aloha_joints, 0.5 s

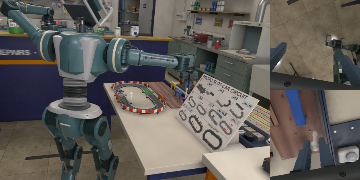R joints 78 71 -82 71 -93 86 -35, 467 -539 95, 0 0 -100, 57 -82 0, 16. L joints 13 129 -9 107 128 -85 8, 326 445 320, 0 0 -100, 0 -100 0, 110. Torso joints 430. Base. Camera -1078 -675 581, 90 29 -33, 33 -94 6
[0.222, 2.248, -0.153, 1.874, 2.235, -1.484, 0.145, 1.00, 1.361, 1.237, -1.429, 1.231, -1.621, 1.497, -0.615, 0.15, 0.430, 0.000, 0.000, 0.000]

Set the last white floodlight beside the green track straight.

[0.222, 2.249, -0.153, 1.874, 2.235, -1.484, 0.145, 1.00, 1.434, 1.271, -1.368, 1.557, -1.615, 1.647, -0.326, 0.08, 0.430, 0.000, 0.000, 0.000]
